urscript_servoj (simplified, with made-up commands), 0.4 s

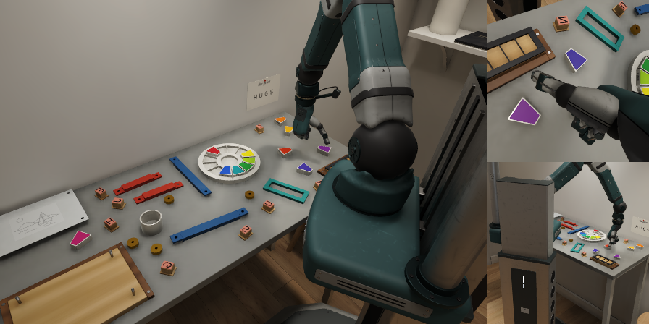R joints 60 39 109 32 -135, 264 -429 52, -16 -58 -80, 21 77 -60, 0, tips 97 59 81, 22 42 61, 5 40 64. Torso joints 642. Base. Camera 105 580 672, 29 -75 -60, -92 -38 3
servoj([1.0537, 0.6742, 1.9062, 0.5657, -2.3560])
rq_move(255)
set_thumb([0.097, 0.059, 0.081])
set_index([0.022, 0.042, 0.061])
set_middle([0.005, 0.040, 0.064])
set_torso([0.642])
set_base([0.000, 0.000, 0.0000])

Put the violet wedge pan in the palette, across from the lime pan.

servoj([1.1373, 0.7228, 1.8536, 0.5652, -2.5362])
set_base([0.000, 0.000, 0.0002])
